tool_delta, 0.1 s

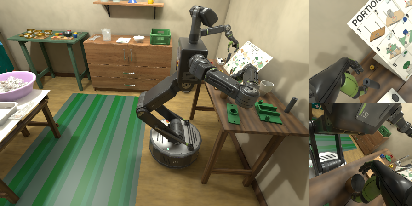R 529 613 1007, 0 100 0, -45 0 89, 66, tips 15 7 124, 24 87 125, 6 88 125, -10 40 66, -21 39 60. L 793 540 1644, 0 100 -1, -95 0 31, 40, tips 15 -19 124, 24 -74 125, 7 -74 125, -10 -40 66, -22 -39 59. Base. Camera 1476, 2 60 80, 100 -3 0

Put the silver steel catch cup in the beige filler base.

R500501519500500500490t500506500i500495500m500495500r500500499l500500500 L500500500500500500501t500500500i500500501m500500500r500500500l500500500 B500500500
